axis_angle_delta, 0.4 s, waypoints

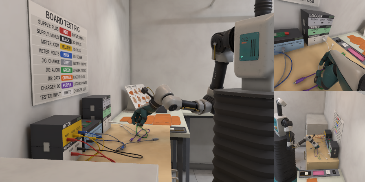R 381 -399 926, 43 3 -90, 9 -100 1, 7, tips 17 31 107, 18 63 108, 6 43 74, -10 41 66, -22 39 59. Base. Camera 892 623 1198, -45 -89 -8, -89 45 -1

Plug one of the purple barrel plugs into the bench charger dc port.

position: 0.0 3.4 -0.6; rotation: 0.01 -0.01 1.00 30.4; thumb: 0.0 0.0 0.0; index: 0.0 -0.1 0.0; middle: 0.0 0.0 0.0; ring: 0.0 0.0 0.0; little: 0.0 0.0 0.0
base: 0.0 0.0 0.0
